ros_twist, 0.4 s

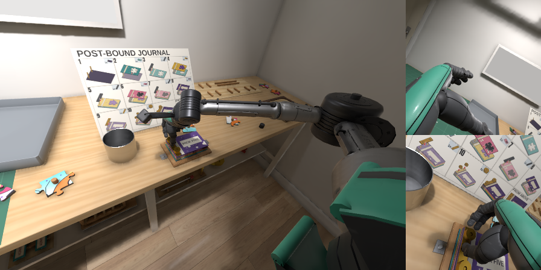R 552 -250 54, 2 0 -100, 98 -21 2, 32, tips 15 23 124, 24 70 125, 6 71 125, -9 40 65, -21 39 59. L 363 393 286, 69 -71 -14, -69 -60 -41, 96, tips 15 12 123, 21 -106 124, 4 -106 125, -13 -107 122, -28 -104 102. Base. Head -37 29. Camera 181 -54 440, 56 -52 -64, -58 -80 15

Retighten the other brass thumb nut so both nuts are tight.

right_twist: {linear: {x: -0.005, y: 0.001, z: -0.001}, angular: {x: 0.01, y: 0.01, z: 0.73}}
right_gripper: {position: 0.032}
right_thumb: {thumb_x: 0.000, thumb_y: 0.000, thumb_z: 0.000}
right_index: {index_x: 0.000, index_y: 0.000, index_z: 0.000}
right_middle: {middle_x: 0.000, middle_y: 0.000, middle_z: 0.000}
right_ring: {ring_x: 0.000, ring_y: 0.000, ring_z: 0.000}
right_little: {little_x: 0.000, little_y: 0.000, little_z: 0.000}
left_twist: {linear: {x: 0.000, y: 0.000, z: 0.000}, angular: {x: 0.00, y: 0.00, z: 0.00}}
left_gripper: {position: 0.096}
left_thumb: {thumb_x: 0.000, thumb_y: 0.000, thumb_z: 0.000}
left_index: {index_x: 0.000, index_y: 0.000, index_z: 0.000}
left_middle: {middle_x: 0.000, middle_y: 0.000, middle_z: 0.000}
left_ring: {ring_x: 0.000, ring_y: 0.000, ring_z: 0.000}
left_little: {little_x: 0.000, little_y: 0.000, little_z: 0.000}
cmd_vel: {linear: {x: 0.000, y: 0.000}, angular: {z: 0.000}}
head: {pan: 0.00, tilt: 0.00}
